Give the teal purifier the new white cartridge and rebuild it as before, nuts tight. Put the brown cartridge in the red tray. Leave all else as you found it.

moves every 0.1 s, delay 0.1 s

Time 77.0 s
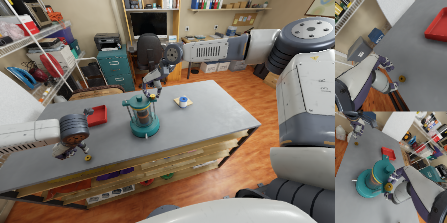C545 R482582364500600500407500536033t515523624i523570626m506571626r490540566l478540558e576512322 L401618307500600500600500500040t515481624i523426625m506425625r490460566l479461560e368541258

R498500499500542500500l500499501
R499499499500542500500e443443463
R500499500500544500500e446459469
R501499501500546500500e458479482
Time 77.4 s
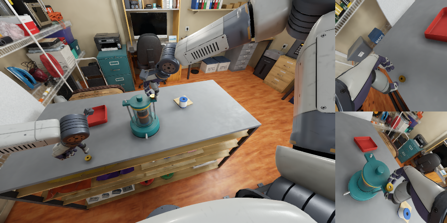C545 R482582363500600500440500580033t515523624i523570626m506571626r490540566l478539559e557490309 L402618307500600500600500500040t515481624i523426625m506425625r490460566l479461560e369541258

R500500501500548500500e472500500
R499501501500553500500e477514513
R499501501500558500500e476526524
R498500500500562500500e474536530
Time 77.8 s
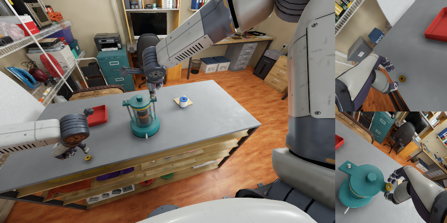C545 R482582363500600500501500600033t515523624i523570626m506571626r490540566l478539559e547494312 L401618307500600500600500500040t515481624i523426625m506425625r490460566l479461560e368541258

R498500500500564500500e472546533
R499501499499563500500e468546527
R501502500499563500500
R501502500499563500500
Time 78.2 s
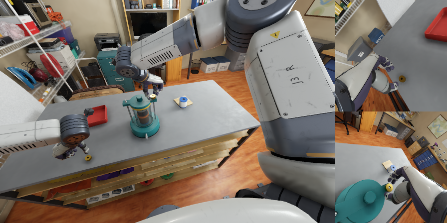C545 R481582364500600501574500567033t515523624i523570626m506571626r490540566l478539559e536509322 L402619307500600500600500500040t515481624i523426625m506425625r490460566l479461560e369541258

R499501499499563500500e464536508
R499501499499563500500
R500501500499557500500e471527501
R501501501500537500500
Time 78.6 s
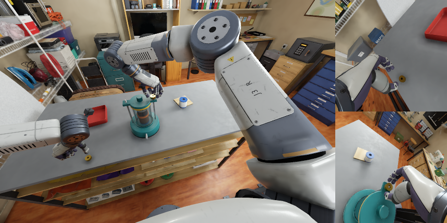C545 R481582363500600500599500490033t515523624i523570626m506571626r490540566l478539559e523522324 L402619307500600500600500500040t515481624i523426625m506425625r490460566l479461560e369541258

hold
hold
hold
Rt500501500i500498500m500498500
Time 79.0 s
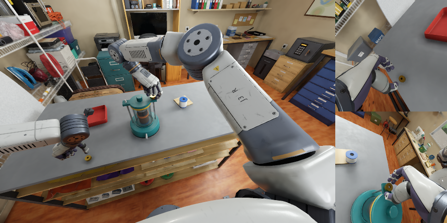C545 R481582364500600500595500468033t515523624i523570626m506571626r490540566l478539559e521523324 L402618307500600500600500500040t515481624i523426625m506425625r490460566l479461560e369541258

Rt500505500i500494500m500495500
R500501500m500495500
R500502500500499500500i500494500m500495500
R500502500500498500500t499504500i500494500m500495500
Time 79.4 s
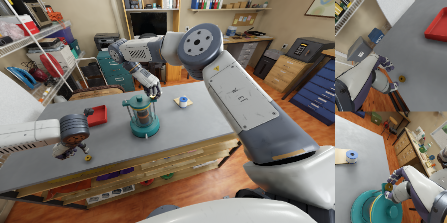C545 R481583364500600500595500468024t516527624i523566626m506566626r490540566l478539559e521523323 L402618307500600500600500500040t515481624i523426625m506425625r490460566l479461560e369541258

Rt499504500i500499500m500495500
R499501500500497500500t499500500i500498499m500499499
R499501500500495500500t501510497i499493497m500495497r500500499l501500499
R500501500500490500500t502520493i498487496m500490495r500500497l501500497e506501504
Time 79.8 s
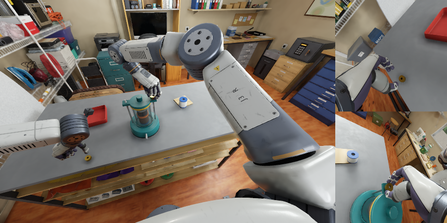C545 R481583364500600500596500471021t515528625i524564626m506565626r490540566l478539559e521522323 L402618307500600500600500500040t515481624i523426625m506425625r490460566l479461560e369541258

R500501500500472500500t503527490i498484495m500486494e517497506
R500500501500454500500r500500497
R500500500500441500500r500500497l501501497
R500500500500439500500e537475499
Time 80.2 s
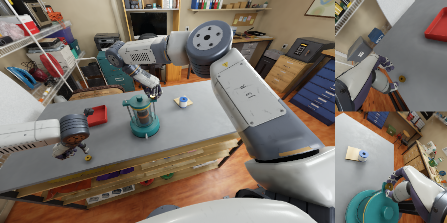C545 R481583364500600500599500513017t515530624i525562625m506563625r490540563l479539556e530518325 L402618307500600500600500500040t515481624i523426625m506425625r490460566l479461560e369541258

R500500500500438500500t503526490r500500497
R500500500500437500500r500500497l500500498e548482500
R500500500500438500500
R500500500500437500500e557496501
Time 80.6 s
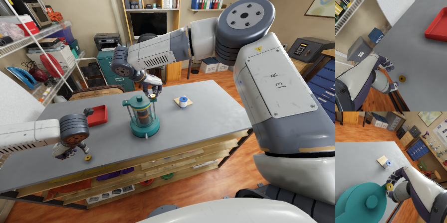C545 R482583364500600500558500582017t515530624i525561625m506563625r490540559l479540553e548511325 L402618307500600500600500500040t515481624i523426625m506425625r490460566l479461560e369541258

R500500500500438500500r500501498l500501498
R500500500499438500500e559510500
R500500500499441501500
R500500500500444501500m499488495r499501499l500501499
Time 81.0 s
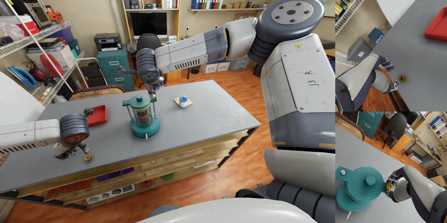C545 R482583363500600500480500598017t516530624i525562625m506563625r491541557l479541551e569515325 L402619307500600500600500500040t515481624i523426625m506425625r490460566l479461560e368541258

R500500500500448501500e537523500
R500500500500452500500
R500500500500455500500r500502499
R500500501500455500500e510526506
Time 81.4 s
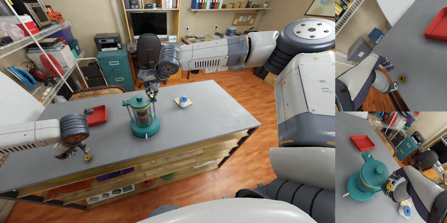C545 R482583363500600500423500564017t516531624i525562625m505563625r490542556l478542551e580524326 L402618307500600500600500500040t515481624i523426625m506425625r490460566l479461560e369541258

R501500501500456501500
R500500501500456500500
R500500501500452500500e485530512
R500500501500448500500
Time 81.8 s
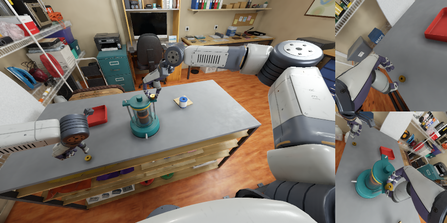C545 R482583364500600499401500512017t516531624i525562626m505563625r490543556l478542551e579535330 L402618307500600500600500500040t515481624i523426625m506425625r490460566l479461560e369541258

R500500501500444500500i496485494
R500500501501441500500e447517514
R500500501501438500500
R500500501501438500500e429502506
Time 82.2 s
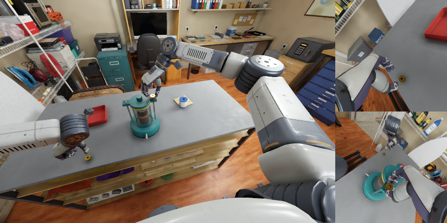C545 R482583364499600500419499442017t517531624i524563626m505563625r490543556l478542551e561542334 L402618307500600500600500500040t515481624i523426625m506425625r490460566l479461560e369541258

R500500500500447499500
R500500500500461498500
R500500500500471498500
R500500500501476499500
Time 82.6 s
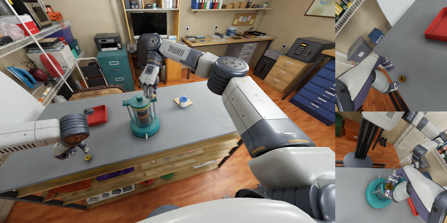C545 R482583364499600499469499405017t517531624i524563625m505562625r490543556l478542551e542542334 L402618307500600500600500500040t515481624i523426625m506425625r490460566l479461560e369541258

R500500500501476499500e471487493
R500500501501480499500e476479491
R500500501501488499500t500525490m501489496
hold
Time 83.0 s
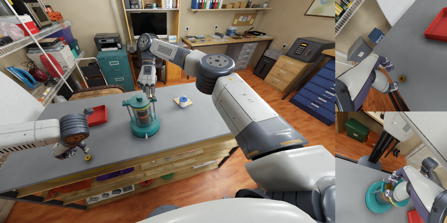C545 R482583364500600500497500400017t517531624i523563625m505562625r490543556l478542551e533537332 L402618307500600500600500500040t515481624i523426625m506425625r490460566l479461560e369541258

hold
hold
hold
R500499501t500516495i499490497m500492497
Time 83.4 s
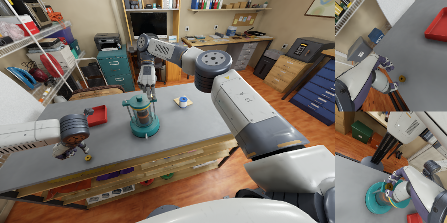C545 R481583364500600500498500400017t516531624i524563625m506563625r490543556l478542551e533537332 L402618307500600500600500500040t515481624i523426625m506425625r490460566l479461560e369541258

R501498501500502500500t500503500i500498500m500499500
R501498501500505500500t500498500i500502500m500502500
R501498501500510500500t500496500i499504500m500504500
R501499501500528500500t500494499i499506499m500506499r500499501l500499501e531494505
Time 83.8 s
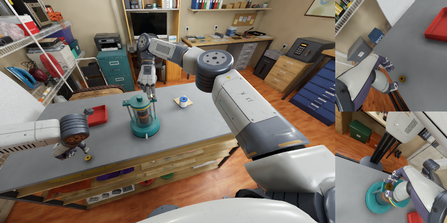C545 R482582364500600500492500400023t516529624i524566626m506566626r490543556l478542551e535537332 L402618307500600500600500500040t515481624i523426625m506425625r490460566l479461560e369541258

R500499500500546500500t499494500i499506499m500505499r500499502
R502500500500559500500t499496500i500505499r500498506l500499504
R501500499500563500500i500502500m500501500r500499504l500499504
R501499499500564501500i500500501r500498507l501499506
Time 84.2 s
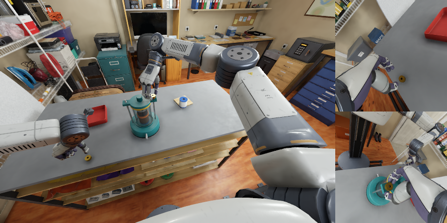C545 R482582364501600500432501427034t515523624i524572625m506571625r490541560l478540554e557534333 L401618307500600500600500500040t515481624i523426625m506425625r490460566l479461560e368541258

R500499498500563501500r500499505
R500499498500561501500i500499500l501499504
R499499498500557501500r500500502l500500502e533465481
R499499499501552501500
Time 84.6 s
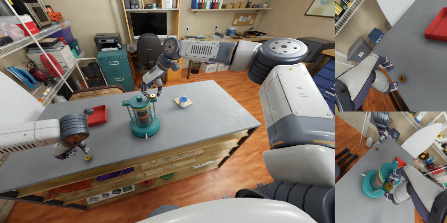C545 R482582364501600499400501498033t515523624i523571625m506571625r490540565l479539559e576527328 L401618307500600500600500500040t515481624i523426625m506425625r490460566l479461560e368541258

R499499499501548501500e501446477
R499500499500544501500
R499500499500543501500e468436470
R499500499500542500500
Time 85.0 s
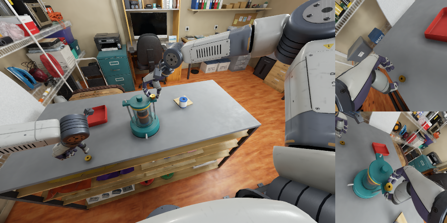C545 R482582364500600500416500555033t515523624i523571625m506571625r490540566l478539559e573506319 L402619307500600500600500500040t515481624i523426625m506425625r490460566l479461560e368541258

R499500499500543500500
R500500500500544500500e445460469
R500500500500546500500e459481483
R500500501500548500500e473500500
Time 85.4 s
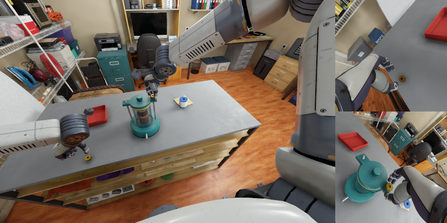C545 R482582364500600500459500591033t515523624i523571625m506571625r490540566l478539559e554489308 L402619307500600500600500500040t515481624i523426625m506425625r490460566l479461560e369541258

R500500501500554500500e477513513
R499500501500559500500e476525523
R498500500500562500500e474536529
R498501500500564500500e472546533
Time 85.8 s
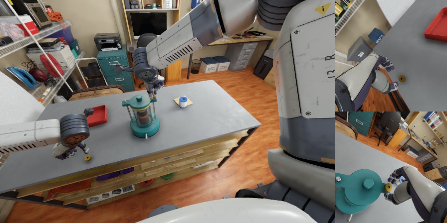C545 R482582364500600501531499595033t515523624i523571625m506571625r490540566l478539559e544497315 L402618307500600500600500500040t515481624i523426625m506425625r490460566l479461560e369541258

R499501500500564500500e472554533
R500502500499563500500
R501502500498563500500
R499501499499563500500e463534506
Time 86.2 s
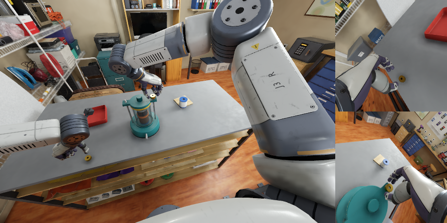C545 R481582364500600501591500541033t515523624i523571625m506571625r490540566l478539559e532513323 L402618307500600500600500500040t515481624i523426625m506425625r490460566l479461560e369541258

R500501499499563500500
R500502500500557500500e469522498
R501501501500538500500
hold
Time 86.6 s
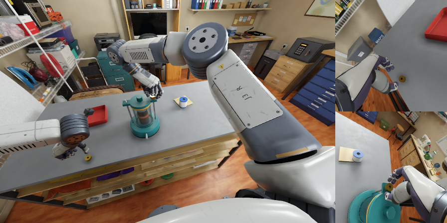C545 R481583364500600500595500470033t515523624i523571625m506571625r490540566l478539559e521522323 L402619307500600500600500500040t515481624i523426625m506425625r490460566l479461560e369541257

hold
hold
Rm500499500
Rt500504500i500496500m500496500
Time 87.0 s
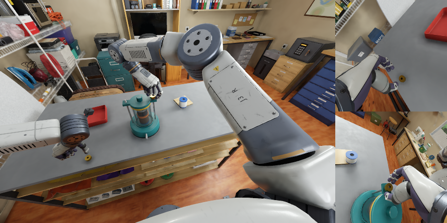C545 R481582364500600500595500468033t515523624i523571625m506571625r490540566l478539559e521523323 L402619307500600500600500500040t515481624i523426625m506425625r490460566l479461560e369541258

R500501500
R500502499500499500500i500496500m500496500
R500502499500498500500t500503500i500495500m500496500
Rt500503500m500496500
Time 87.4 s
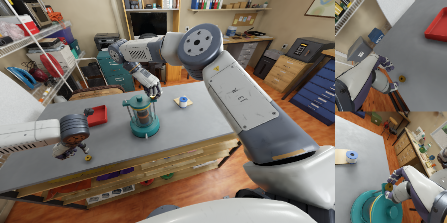C545 R481583364500600500595500469024t515527624i523566625m506566625r490540566l478539559e521523323 L402619307500600500600500500040t515481624i523426625m506425625r490460566l479461560e369541258

R500500501500497500500i500495500m500496500
R500500500500495500500t500498500i501500500m500495500
R500500500500490500500t500508498i499495498m500496498r500500499e507501503
R500501500500472500500t501519494i498490497m500492496r500500497l501500497e517496505
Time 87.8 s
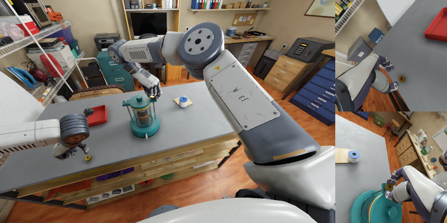C545 R482583364500600500597500476022t515527624i524564625m506563626r490540566l478539559e522522324 L402618307500600500600500500040t515481624i523426625m506425625r490460566l479461560e369541258

R500501501500454500500t502528490i498486495m499488494
R499499500500441500500t502526491r500500497
R500499500500438500500t503525491i498486495m499488495r500500497l501500498
R500500500500437500500l500500498e543477499
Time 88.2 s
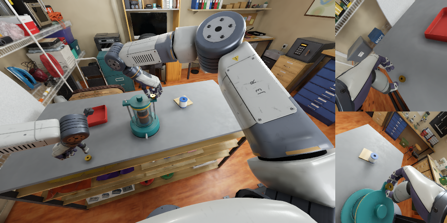C545 R481583364500600500591500542018t515530624i524563625m505562624r490540562l479539556e534516325 L402618307500600500600500500040t515481624i523426625m506425625r490460566l479461560e369541258

R501500500500438500500r500500497l500500498
R501500500500438500500r500500497l500500498
R501500500499438500500e557496501
R501500500499438500500r500501498l500501498
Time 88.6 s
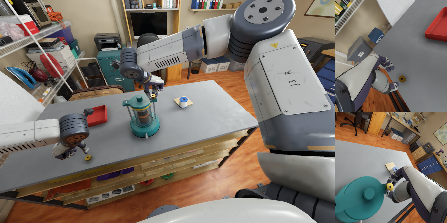C545 R482583364500600500531500595017t516530624i524563625m505561624r491540559l479539553e553511325 L402618307500600500600500500040t515481624i523426625m506425625r490460566l479461560e369541258

R500500500500438500500e559510500
R500500500500441501500
R501500500500444501500t500525491r499501499l500501499e546521500
R501500500500448501500
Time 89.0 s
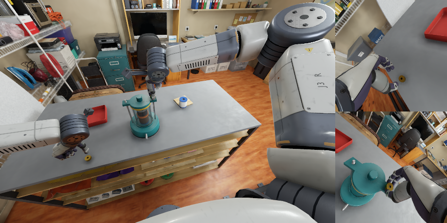C545 R482583363500600500454500589017t517530624i524563625m505561624r490541558l478541552e573517325 L401618307500600500600500500040t515481624i523426625m506425625r490460566l479461560e368541258

R500500500500451500500
R500500500499455500500t499524491i498485495r500501499l500501499
R500500501499456500500e509525506
R501500501499457501500t499518494i498489497m501492497r500501499
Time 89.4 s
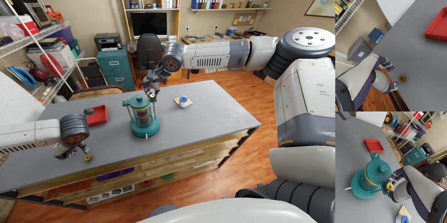C545 R482583363500600500411501546017t516531624i525563625m505562625r490542556l478542551e581526326 L402619307500600500600500500040t515481624i523426625m506425625r490460566l479461560e369541258

R501500501500456501500m501491496r500501499
R501500501500453500500t500522492i497487496m500490496
R500500501500448500500t500524491i497485495m500488495e473526513
R500500501500444500500
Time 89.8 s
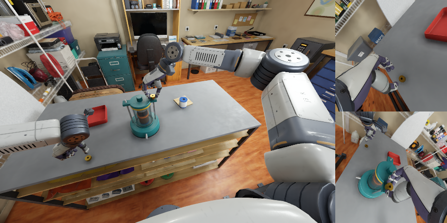C545 R482583364500600499401500487017t516531624i524563625m506562625r490543556l478542551e577538331 L402619307500600500600500500040t515481624i523426625m506425625r490460566l479461560e369541258

R500500501500440500500
R500500501500437500500e437510509
R500500501500436499500
R500500500501447499500
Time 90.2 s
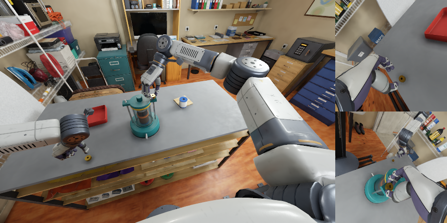C545 R482583364499600499440499420017t516531623i524563626m506563625r490543556l478542551e555542335 L402618307500600500600500500040t515481624i523426625m506425625r490460566l479461560e369541258

R500500500500461499500
R500500500500473499500
R500500500501476499500e469494496
R500500500501477498500t499519494i497488496m500490496e470484493
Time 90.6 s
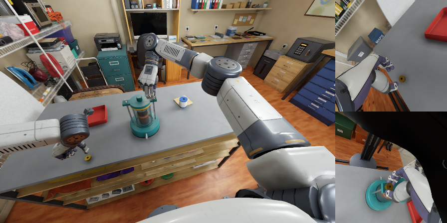C545 R482583364499600499480499402017t515531624i524563625m506562625r490543556l478542551e539542334 L402618307500600500600500500040t515481624i523426625m506425625r490460566l479461560e369541258

R500500500501480499500t499516495i498490496m500492496e475480493
R500500501501488499500
Rt500518494i498489496m500491496
hold
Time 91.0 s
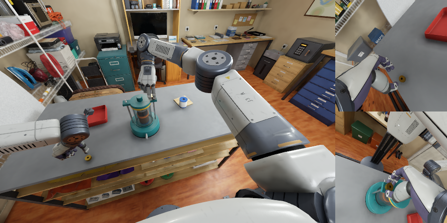C545 R482583364500600500499500400018t515530624i524563625m506563625r490543556l478542551e533537332 L402619307500600500600500500040t515481624i523426625m506425625r490460566l479461560e369541258

Rt500520493i497487496m500490496
Rt500519494i498489497
R500499501500501500500t500508498i499495499m500496499
R500498501500502500500t500499500i500501500m500501500
R500497501500504500500t500497500i500503500m500503500
R500498501500508500500t500495500i500504500m500504500
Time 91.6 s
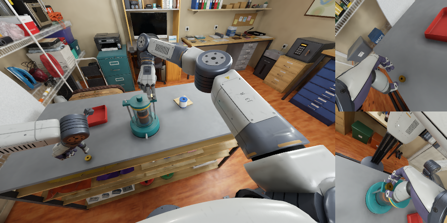C545 R482582364500600500497500400021t515529624i525565626m506564626r490543556l478542551e533537332 L402618307500600500600500500040t515481624i523426625m506425625r490460566l479461560e369541258

R501499500500524500500t500494500i499505499m500506499r500500503l500498503e527495505
R501500500500543500500t500496500i499504499r500499504l500499503
R502500500500558500500i499503500m500503500r500498507l501498506
R502500499500563501500i500501500l501500504
